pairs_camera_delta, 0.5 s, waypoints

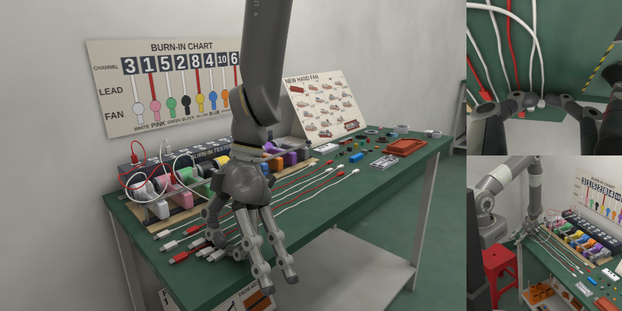R -12 181 508, -19 98 11, 66 21 -72, 9, tips 0 -21 157, 30 124 157, 0 10 160, -30 124 157. Base. Camera 341, -7 -94 -33

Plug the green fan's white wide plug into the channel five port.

position x=+1 y=-4 z=-3 rotation rx=-0.2 ry=+0.0 rz=-0.2 grip=-9 thumb thumb_x=+0 thumb_y=+5 thumb_z=-1 index index_x=+0 index_y=-16 index_z=+12 middle middle_x=+0 middle_y=-7 middle_z=-3 ring ring_x=+0 ring_y=-15 ring_z=+12
